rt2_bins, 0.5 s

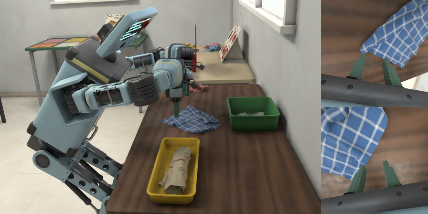R 463 -96 83, 0 1 -100, 3 -100 -1, 38. L 493 164 84, 1 -40 -92, -22 -90 38, 38. Base. Camera 583 -1496 645, -13 93 -35, 99 11 -6

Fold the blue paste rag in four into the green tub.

0 151 114 127 128 127 183 167 115 102 138 158 139 181 167 128 128 128
